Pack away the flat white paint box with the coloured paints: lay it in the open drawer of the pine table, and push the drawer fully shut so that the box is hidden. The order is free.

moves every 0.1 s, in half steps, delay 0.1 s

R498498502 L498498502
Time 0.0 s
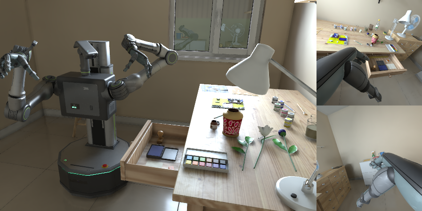C520 R356555500563553443459459418114t518487647i525624648m505625649r485625645l467623622e308620559 L470571596479569431402489518114t518513647i525376648m505376649r485375645l467377622e521562680

R498496502 L498496502
R498488502e502492500 L498488502e502490496
R500480504e502482500 L500480504e503482494
R500468504e502472500 L500468504e503470494
R498460504e502464500 L498460504e503460494
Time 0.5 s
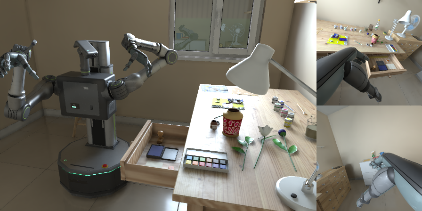C520 R356553500563553443459459418114t518487647i525624648m505625649r485625645l467623622e308617559 L470569596479569431402488518114t518513647i525376648m505376649r485375645l467377622e521559681

R498448502e500452500 L498450502e500450496
R498440502e500444500 L498440502e498446500
R498438502e500440500 L498438502e496446502
R498442504e500446500 L498442504e498448500
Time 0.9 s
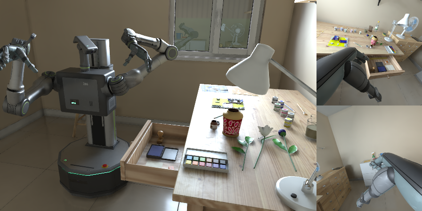C520 R356544500563553443459459418114t518487647i525624648m505625649r485625645l467623622e308607559 L470560596479569431402488518114t518513647i525376648m505376649r485375645l467377622e520550681

R498444504e500448500 L498444504e500448498
R500446504e502450500 L498446502e502448496
R500448502e502452500 L500450502e503450494
R498452502e502456500 L498452502e505452494
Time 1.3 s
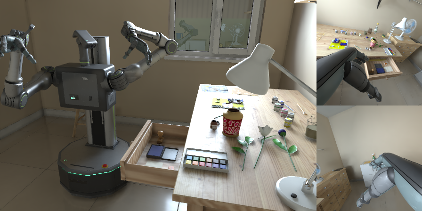C520 R356533500563553443459459418114t518487647i525624648m505625649r485625645l467623622e308598559 L470549596479569431402488518114t518513647i525376648m505376649r485375645l467377622e519541682

R498450502e502454500 L498450502e503452494
R498450504e502454500 L498450504e503450494
R498446504e502450500 L498448504e502448496
R498444504e502448500 L500446504e502448496
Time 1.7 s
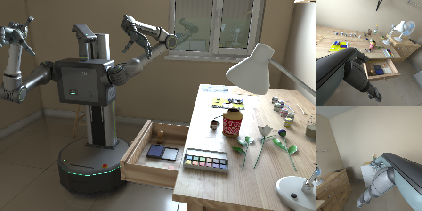C520 R356524500563553443459459418114t518487647i525624648m505625649r485625645l467623622e308589559 L470540596479569431402488518114t518513647i525376648m505376649r485375645l467377622e520532682

R500446502e502450500 L498446502e503448494
R500450502e502454500 L498448502e503450494
R500452504e502456500 L498452502e503450494
R498450504e500454500 L498450504e503452494
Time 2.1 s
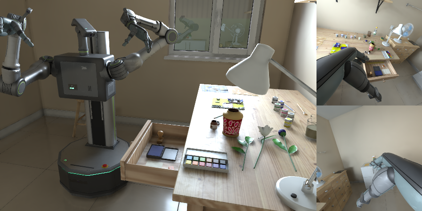C520 R356516500563553443459459418114t518487647i525624648m505625649r485625645l467623622e308580559 L470532596479569431402488518114t518513647i525376648m505376649r485375645l467377622e519523682

R498450504e500454500 L498450504e505450494
R498448504e502452500 L498448504e505448494
R498446504e502450500 L498446502e503446494
R498446502e502448500 L500446502e503448494
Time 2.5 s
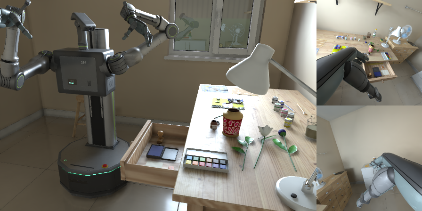C520 R356506500563553443459459418114t518487647i525624648m505625649r485625645l467623622e308571559 L470522596479569431402488518114t518513647i525376648m505376649r485375645l467377622e520514682

R498448502e500450500 L500448504e503450494
R498448502e502452500 L498448504e503450494
R498446504e502450500 L498446504e503448494
R498444504e502450500 L498446502e503446494
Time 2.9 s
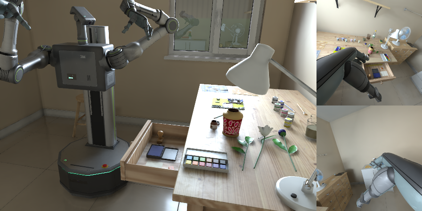C520 R356497500563553443459459418114t518487647i525624648m505625649r485625645l467623622e308562559 L470513596479569431402488518114t518513647i525376648m505376649r485375645l467377622e520505682

R498448504e502452500 L498448504e503448494
R498452504e502456500 L498452502e505450492
R500458504e504462500 L498458504e507454489
R500466504e504470500 L498466504e510462487
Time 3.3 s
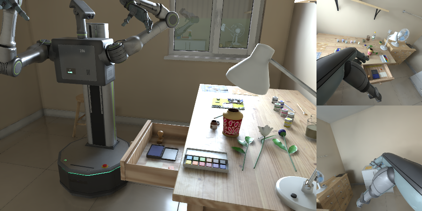C520 R356490500563553443459459418114t518487647i525624648m505625649r485625645l467623622e308553559 L470506596479569431402488518114t518513647i525376648m505376649r485375645l467377622e520496681

R500478502 L498478504e507474489
R498488502 L498488502
L498494502
hold
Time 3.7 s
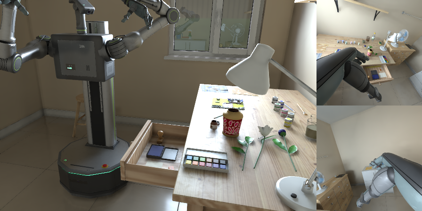C520 R356486500563553443459459418114t518487647i525624648m505625649r485625645l467623622e308551559 L470503596479569431402488518114t518513647i525376648m505376649r485375645l467377622e521493680

hold
hold
hold
L503504474505486513500t500498501i500502501m500502500r500502500l500501501
L506514442511472523500t500495501i500505501m500506500r500506500l500504502
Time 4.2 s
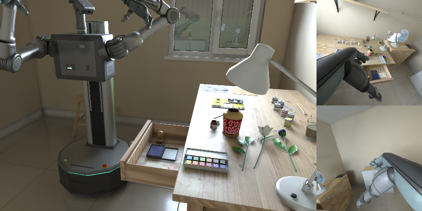C520 R356486500563553443459459418114t518487647i525624648m505625649r485625645l467623622e308551559 L470502595479569431402487516114t518512647i525376649m505376649r485375645l467377623e521492679

L512522411518460536500t500492501i500508501m500509500r500509500l500506503
L514528397522454541500t500490500i500510500m500510500r500510500l500507504
L518536389521448545500t500495500i500509500m500505500r500505500
L519544387521446547500t500496500i500503500m500505500r500505500l500505502
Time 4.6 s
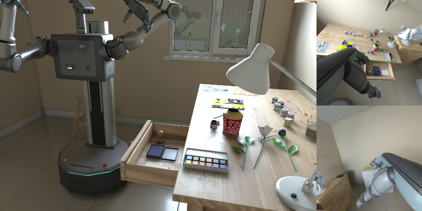C520 R356486500563553443459459418114t518487647i525624648m505625649r485625645l467623622e308551559 L473507580480572434406466492098t518502648i525387650m505386649r485386645l467384626e522482657

L523550388519444546500i500499500m500501500r500504500l500502501
L525552388517444546500t500490501i500502500m500503500r500503500l500501500
L526556390515444546500t500498500i500501500l500498499
L526560392515444546500t500495500i500502500m500502500
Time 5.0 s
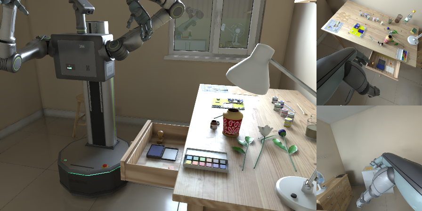C520 R356486500563553443459459418114t518487647i525624648m505625649r485625645l467623622e308551559 L478518557480575437433443454088t518496649i525390650m505389649r485389645l467389628e526483634

L530562395513446548500t500503499i500499499
L534564395513446548500i500500499l500501500
L536568397511446548500
L539570402511444548500l499500500
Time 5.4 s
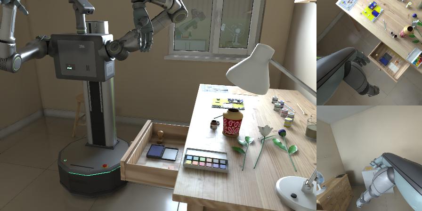C520 R356486500563553443459459418114t518487647i525624648m505625649r485625645l467623622e308551559 L483528540479575437466434433090t518498648i525390649m505390649r485389645l468389628e528489620

L539568408509446547500
L542568414507448549500l500499500
L543568418505448547500
L543568424503450547500
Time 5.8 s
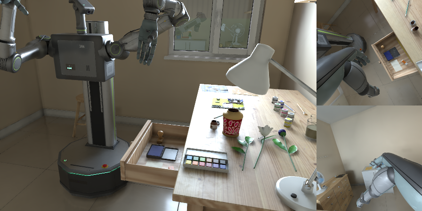C520 R356486500563553443459459418114t518487647i525624648m505625649r485625645l467623622e308551559 L491544521478573435516437424091t518498648i525390649m505390649r485389645l467388628e530496613

L544566429501450544500
L541562436497454544500
L541560442497454542500e514538485
L538556448496458540500e513536489
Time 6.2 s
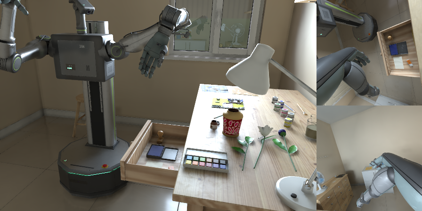C520 R356486500563553443459459418114t518487647i525624648m505625649r485625645l467623622e308551559 L498555510479568430549446432091t518498648i525390649m505390649r485389645l467388628e533503609

L535550454494460536500e511528493
L533546459492462535500e507522495
L535548458490460537500e512524497
L541556454485452543500
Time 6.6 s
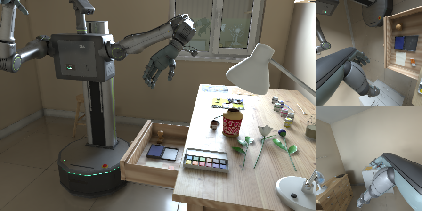C520 R356486500563553443459459418114t518487647i525624648m505625649r485625645l467623622e308551559 L505566500483561423579461452091t518498648i525390649m505390649r485389645l467388628e534507608

L546560451481444546500
L550562451477440548500
L547558455475438547500
L543552461473434543500
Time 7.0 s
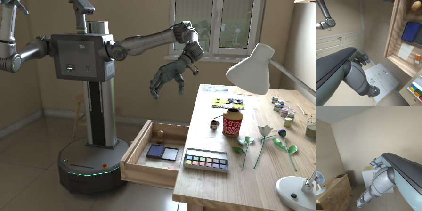C520 R356486500563553443459459418114t518487647i525624648m505625649r485625645l467623622e308551559 L514576491494551414597481482091t518498648i525390649m505390649r485389645l467388628e539521611

L536542466476436538500
L531534473479440530500
L525526477483448524500
L523522474488448521500
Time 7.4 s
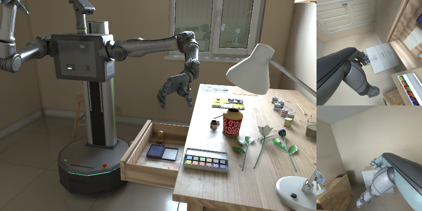C520 R356486500563553443459459418114t518487647i525624648m505625649r485625645l467623622e308551559 L522585483518540410598504521091t518498648i525390649m505390649r485389645l467388628e543535616

L524522464492442521500
L523522454496438522500
L522520448502442518500
L518520444508450515500
